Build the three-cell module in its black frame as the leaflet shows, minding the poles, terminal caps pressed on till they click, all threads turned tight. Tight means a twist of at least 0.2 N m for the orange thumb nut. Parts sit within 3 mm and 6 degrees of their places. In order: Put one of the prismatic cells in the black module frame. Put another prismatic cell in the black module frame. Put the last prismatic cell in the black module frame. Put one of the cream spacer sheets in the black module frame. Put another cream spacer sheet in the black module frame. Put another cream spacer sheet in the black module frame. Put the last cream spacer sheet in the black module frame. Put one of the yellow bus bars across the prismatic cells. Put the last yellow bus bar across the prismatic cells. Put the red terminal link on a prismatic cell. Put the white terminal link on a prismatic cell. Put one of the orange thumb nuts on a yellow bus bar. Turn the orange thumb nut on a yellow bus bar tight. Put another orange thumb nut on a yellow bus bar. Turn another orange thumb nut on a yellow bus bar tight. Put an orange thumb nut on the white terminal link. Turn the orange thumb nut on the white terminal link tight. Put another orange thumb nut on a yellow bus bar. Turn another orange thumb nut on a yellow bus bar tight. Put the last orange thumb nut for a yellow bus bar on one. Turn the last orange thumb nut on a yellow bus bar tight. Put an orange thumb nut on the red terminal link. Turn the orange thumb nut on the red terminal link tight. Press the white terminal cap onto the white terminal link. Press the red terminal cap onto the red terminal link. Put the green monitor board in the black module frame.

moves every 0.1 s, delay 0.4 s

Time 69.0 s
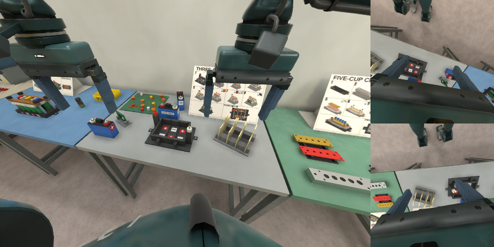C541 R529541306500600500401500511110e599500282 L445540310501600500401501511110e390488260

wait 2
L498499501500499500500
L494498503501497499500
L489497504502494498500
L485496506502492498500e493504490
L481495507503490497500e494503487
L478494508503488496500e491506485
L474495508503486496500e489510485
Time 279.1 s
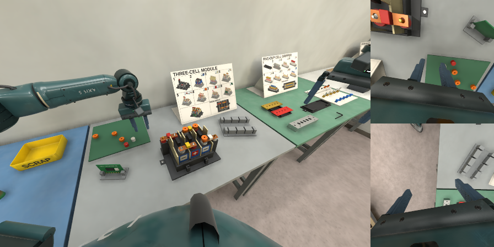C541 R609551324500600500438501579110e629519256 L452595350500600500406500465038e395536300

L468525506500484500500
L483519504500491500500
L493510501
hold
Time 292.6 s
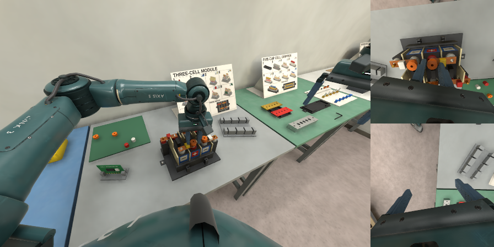C541 R609552324500600500438501579110e629520255 L510594330499600500402499481031e436536317

L500500500500438500500
L500500500500439500500
L500500500500439500500
L500500500500439500500
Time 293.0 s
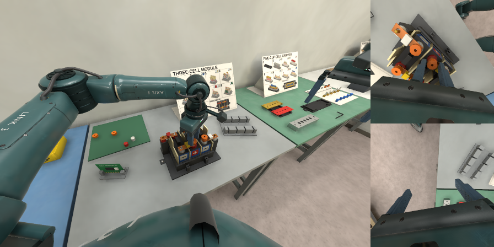C541 R609550324500600500438500579110e629519256 L510592330499600500452499412031e436533317

L500500500500439501500
L500500500499440501500e502494500
L500500500500439500500
L500500500500439500500
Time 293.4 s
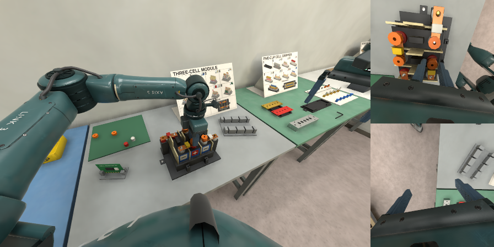C541 R609551324500600500438501579110e629519256 L510592330499600500538500407031e436532317

L499501498499439500500
L500501495498440500500
L501501493498443500500
L501501499500464501500
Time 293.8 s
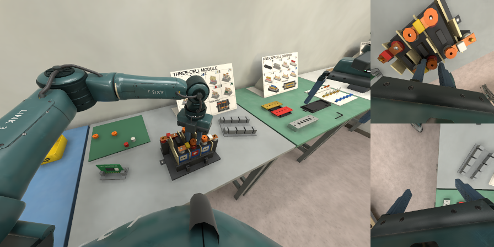C541 R609551324500600500438501579110e629519255 L510593331499600500595501470031e436531317

L500500501500486501486
hold
hold
L500500500500500499500
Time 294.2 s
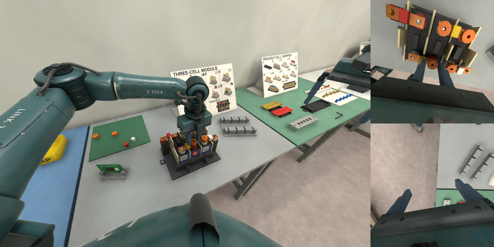C541 R609551324500600500438501579110e629519256 L510593330500600500585500553031e436530317

L500500500500504499500
L500500500500525500500
L500500500500547500490
L500500500500559500500
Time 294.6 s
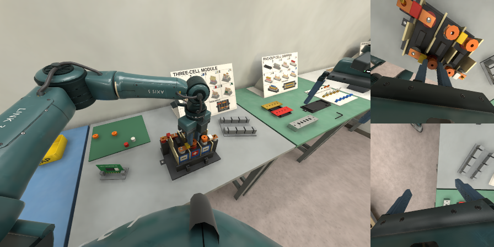C541 R609551324500600500438501579110e629519256 L510593330499600500578501563024e436530317

L500500500500561499500e499501500
L500500500500563499500
L500500500501563499500
L500500500501561499500
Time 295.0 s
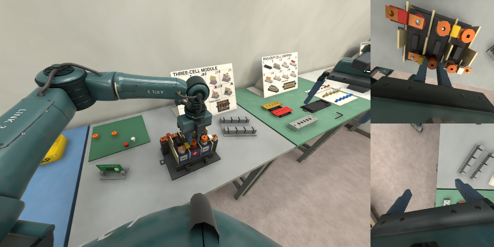C541 R609551324500600500438501579110e629519255 L510593330499600500594501533024e436531317

L500500500500561500500
L500500500500561500500
L500500500500562499500
L500500500500561499500
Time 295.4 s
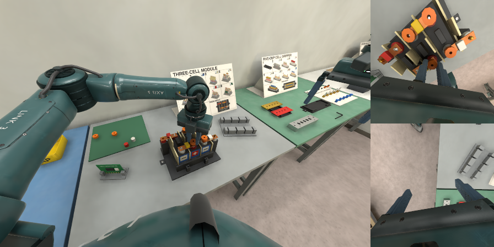C541 R609551324500600500438501579110e629519256 L510593330499600500585501447024e436532317

L500500500500561499500
L500500501500561500500
L500500501500562500500
L499501501500563499500e500499500
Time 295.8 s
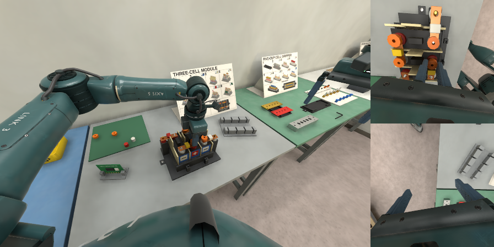C541 R609551324500600500438501579110e629519256 L510593330499600500512500401024e436533317

L499501501500563499500
L500501501501562499500
L500501501501562499500
L500501501501562499500
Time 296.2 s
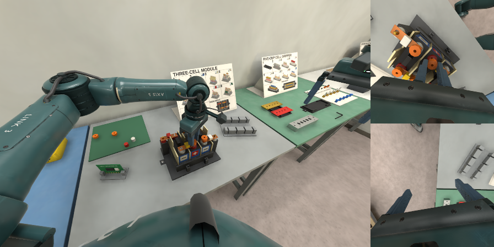C541 R609551324500600500438501579110e629519256 L510593330499600500431499428024e436535318

L500501501501557499500
L500501501501536500500
L500501501500514500510
L500501501500503500508
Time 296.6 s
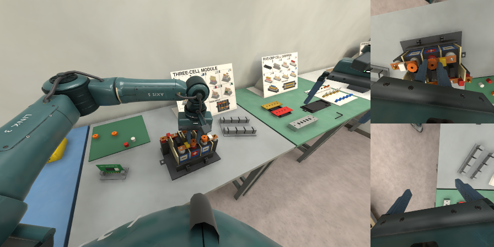C541 R609551324500600500438501579110e629519256 L510593330499600500400499510024e436535317

hold
hold
hold
hold
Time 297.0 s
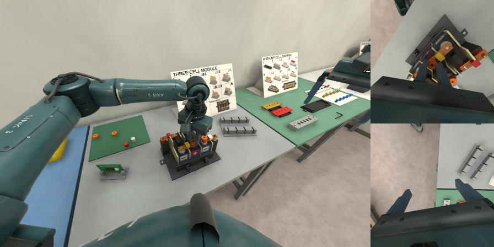C541 R609551324500600500438501579110e629519256 L510593330499600500420499560024e436536318

L500500500500475500500
L500500500500450500500
L500499499500439500500
L499500498499439500500
L499501496499439500500e501496500
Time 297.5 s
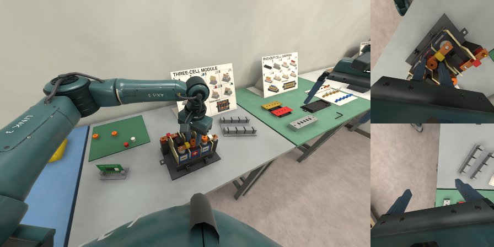C541 R609551324500600500438501579110e629519255 L510593330499600500420499560031e436536317

L500500499499438500500e501495500
L501500500499439500500
L500500500500439500500
L500500500500439500500
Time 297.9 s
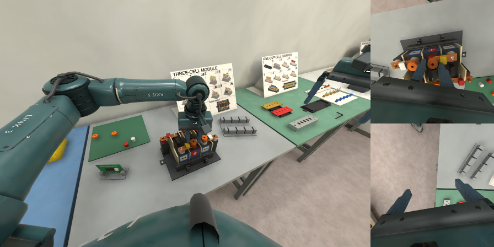C541 R609551324500600500438501579110e629519255 L510593330499600500401499487031e436535317

L500499500500438500500
L500499500499438500500
L500500500499439501500e502496500
L500500500500438501500
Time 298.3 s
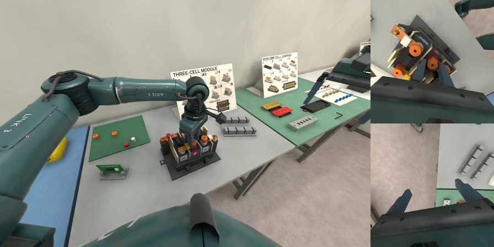C541 R609552324500600500438501579110e629520255 L510593330499600500448500414031e436534317

L500500500500439500500
L500500500500440500500
L500500500500439500500
L500500500500439501500e500492499
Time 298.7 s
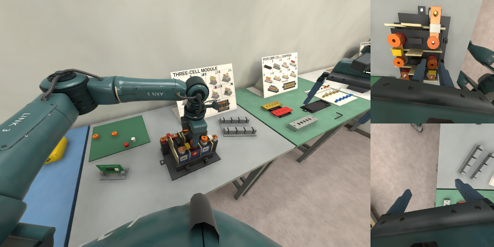C541 R609552324500600500438501579110e629520255 L510593330499600499534500406031e436533317

L500500500500439501500
L500500500500438500500
L500500500500443500500
L500500500499463500500
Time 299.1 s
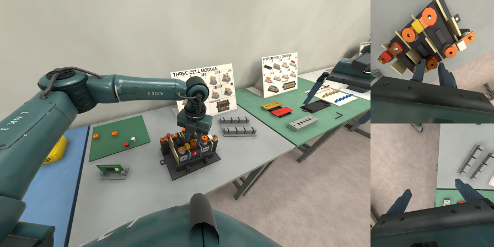C541 R609552324500600500438501579110e629520255 L510593330499600500595500468031e436532317

L501500500499486500486
L500500500
hold
hold
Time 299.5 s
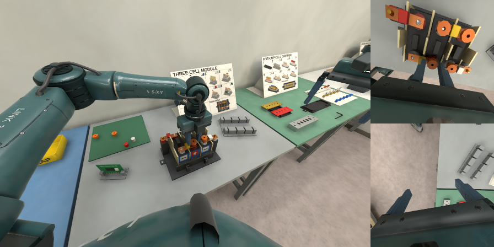C541 R609551324500600500438501579110e629519255 L510593330499600500586500552031e436529317

L500500500500504500500
L500500500500525500500
L500500500501548500490
L500500500501559500500
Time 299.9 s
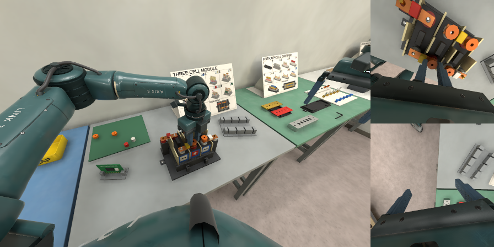C541 R609551324500600500438501579110e629519255 L510593330499600500579501562025e436529317

L500500500500562499500
L500500500500562499500
L500500500500561499500
L500500500500562499500
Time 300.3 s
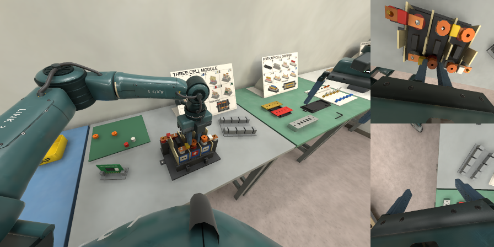C541 R609551324500600500438501579110e629519255 L510593330499600500595501532025e436530317

L500500500500561499500
L500500500500562499500e499501500
L500500500500562499500
L500500500500561500500
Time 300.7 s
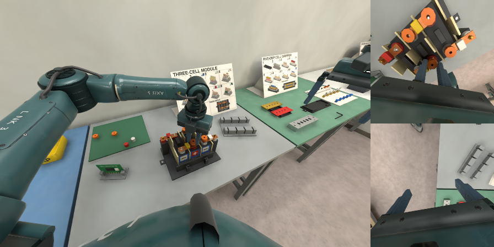C541 R609551324500600500438501579110e629519255 L510593330499600500584501446025e436532317

L500500500500562500500
L500500500500562500500
L500500500500561500500
L500500500500561500500
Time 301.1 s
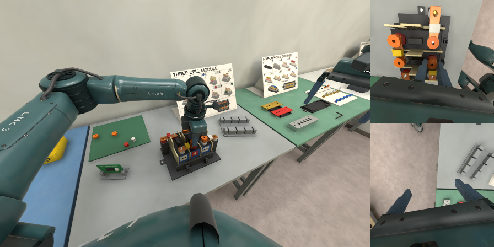C541 R609552324500600500438501579110e629519255 L510593330499600500511500401025e436533317

L500500500500562499500
L500500500500563499500
L500500500500562499500
L500500500500561500500
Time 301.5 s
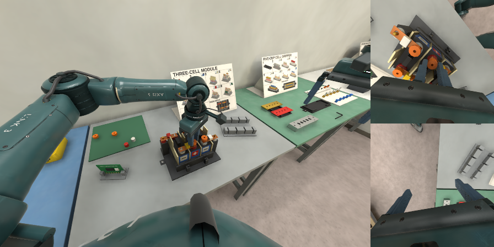C541 R609552324500600500438501579110e629520255 L510593330499600500430499429025e436535317

L500500500500557499500e500499500
L500501500500537499500
L500501500500514500510
L500501500500502500507
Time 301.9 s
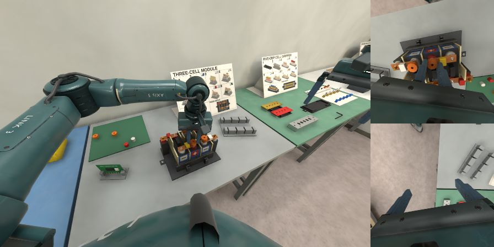C541 R609552324500600500438501579110e629520255 L510593330499600500401499511025e436536317

hold
hold
hold
hold
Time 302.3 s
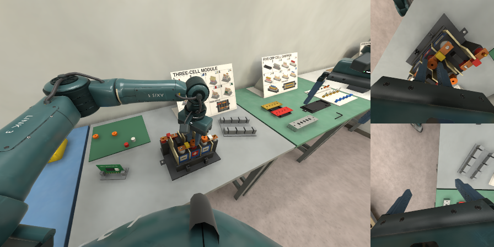C541 R609552324500600500438501579110e629520256 L510593330499600500421499562025e436536317

L500499500500476500500
L500499500500452500500
L499500500500440500500
L499501498499440500500
L500500499499439500500
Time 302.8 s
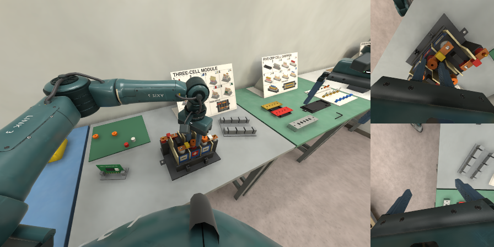C541 R609552324500600500438501579110e629520255 L510593330499600500421499561032e436536317

L500500500499439500500e502495500
L500500500500439501500
L500500500500440501500
L500500500500440500500
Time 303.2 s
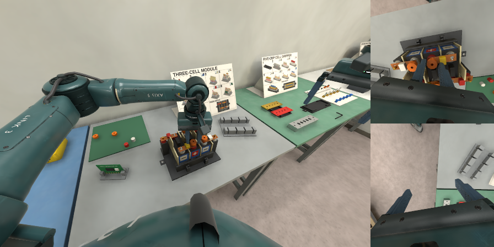C541 R609552324500600500438501579110e629520255 L510593330499600500401499489032e435536317

L500499500500439500500
L500499500500439500500
L500500500500439500500
L500500500500440500500
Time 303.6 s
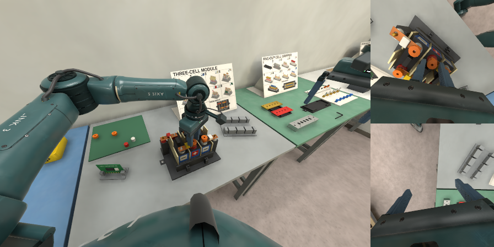C541 R609551324500600500438501579110e629519256 L510593330499600500445499417032e436534317

L500500500500439500500
L500500500500439500500e502495500
L500500500500439500500
L500500500499439500500
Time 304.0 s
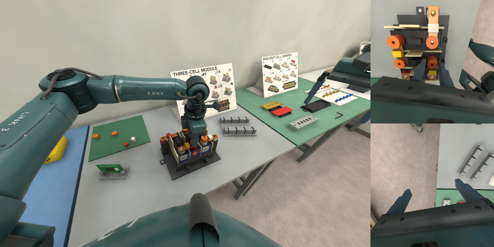C541 R609551324500600500438501579110e629519256 L510593330499600500529500404032e436533317

L500500500499440500500
L500500500500440501500
L501500500500444501500e501492499
L501500500500464500500
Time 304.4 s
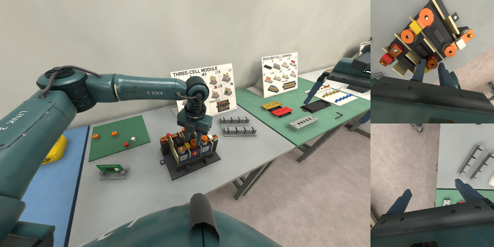C541 R609552324500600500438501579110e629520255 L510593330499600500593501462032e436532317

L500500500500486500486
hold
hold
hold
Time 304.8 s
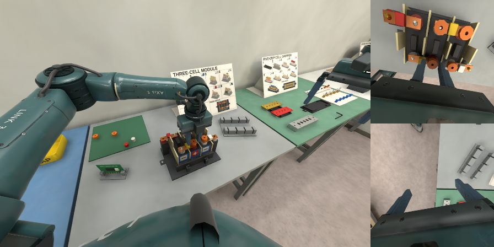C541 R609552324500600500438501579110e629520255 L510593330499600500589501545032e436530317

L500500500500505500500
L500500500500525500500
L500500500500548500490
L500500500500559500500
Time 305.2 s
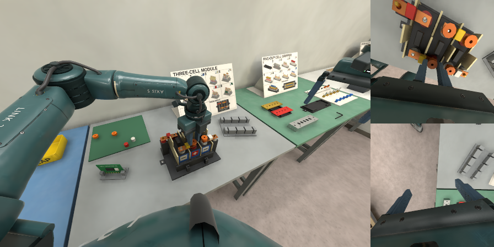C541 R609551324500600500438501579110e629519255 L510593330499600500583501556025e436529317

L500500500500561500500
L500500500500561499500
L500500500500562499500
L500500500500562499500
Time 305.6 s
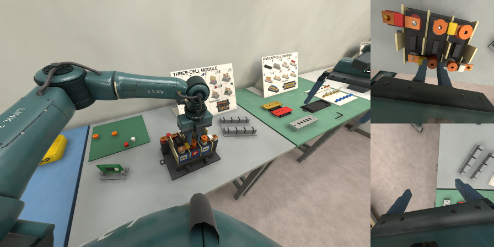C541 R609551324500600500438501579110e629519256 L510593330499600500597501524025e436530317

L500500500500561499500
L500500500500561499500
L500500500500561499500
L500500500500562500500
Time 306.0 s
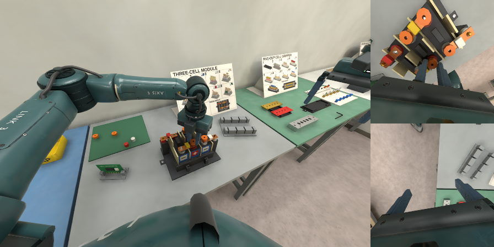C541 R609551324500600500438501579110e629519256 L510593330499600500579501439025e436532317

L500500500500562500500e500500500
L500500500500561500500
L500500500500561499500
L500500500500562500500
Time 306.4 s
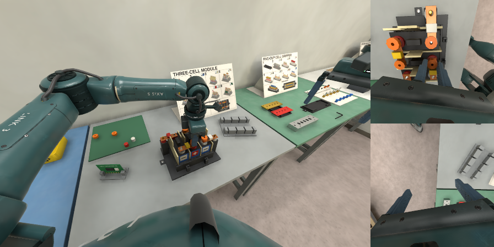C541 R609551324500600500438501579110e629519256 L510593330499600500503500400025e436534317

L500500500500563500500
L500500500500562500500
L500500500500561500500
L500500500500561499500
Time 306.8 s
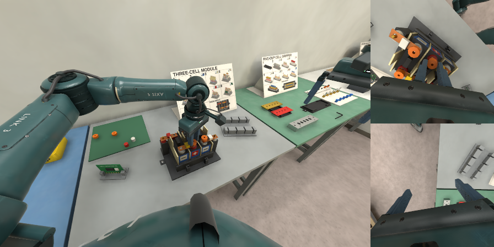C541 R609551324500600500438501579110e629519255 L510593330499600500425500434025e436534317

L499500500500558499500
L499500500500537500500
L499500500500514500510
L499500500500502500507
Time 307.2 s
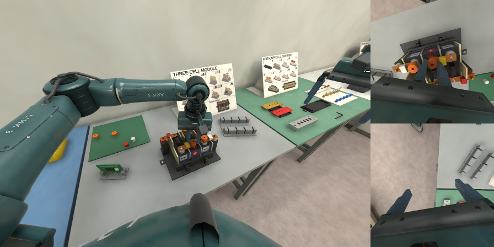C541 R609551324500600500438501579110e629519255 L510593330499600500402499518025e436536317

hold
hold
hold
hold
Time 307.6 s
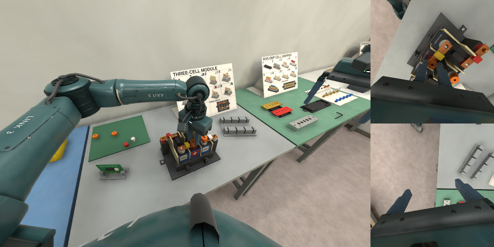C541 R609551324500600500438501579110e629519255 L510593330499600500426499567027e436536317

L501500500500476500500e501497500
L501500500500451500500
L500500500500440500500
L500500500500440500500
L500500500500439500500
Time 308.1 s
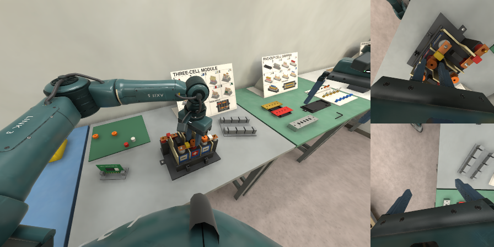C541 R609551324500600500438501579110e629519255 L510593330499600500424499565032e436536317

L500500500500439500500e501496500
L500500500499439500500
L501500500500440500500
L501500500500438500500
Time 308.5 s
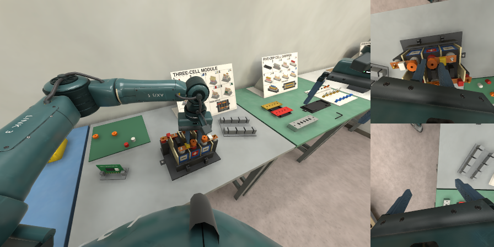C541 R609552324500600500438501579110e629520255 L510593330499600500401499485032e436536317

L500500500500439500500
L500500500499439500500e501496500
L500500500499439500500
L500500499500439500500
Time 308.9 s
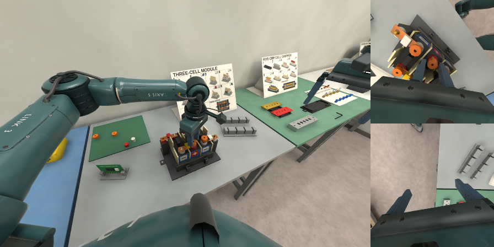C541 R609552324500600500438501579110e629520255 L510593330499600500449500414032e436535317

L500500499500440501500
L500500500500439501500
L500500501500440500500
L500500500500439500500e499493499
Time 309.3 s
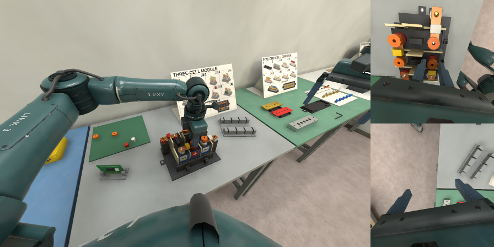C541 R609552324500600500438501579110e629520255 L510594330499600500534500406032e436534317

L500500499499440500500
L500500499499439501500
L500500500500444501500
L500500500500464500500
